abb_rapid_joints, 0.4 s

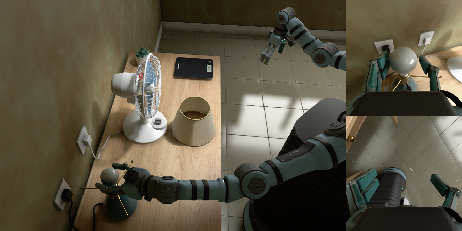R joints 70 0 45 0 -115 0, 553 -212 159, 0 0 -100, 0 -100 0, 120. L joints 42 67 30 84 -38 -46, 456 778 227, 82 41 -41, 45 -89 0, 74. Torso joints 281. Camera 0 880 1047, 50 -40 -77, -63 -78 0
T_ROB_R: MoveAbsJ [69.6,0.0,45.4,0.0,-115.1,0.0], vmax, fine, tool0;
T_ROB_R: g_MoveTo 119.9;
T_ROB_L: MoveAbsJ [42.0,66.7,29.8,84.3,-38.4,-45.6], vmax, fine, tool0;
T_ROB_L: g_MoveTo 74.2;
Set_torso [281.5];

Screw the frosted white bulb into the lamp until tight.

T_ROB_R: MoveAbsJ [69.6,0.0,45.4,0.0,-115.0,0.0], vmax, fine, tool0;
T_ROB_R: g_MoveTo 120.0;
T_ROB_L: MoveAbsJ [44.7,64.9,37.0,56.2,-42.8,-17.3], vmax, fine, tool0;
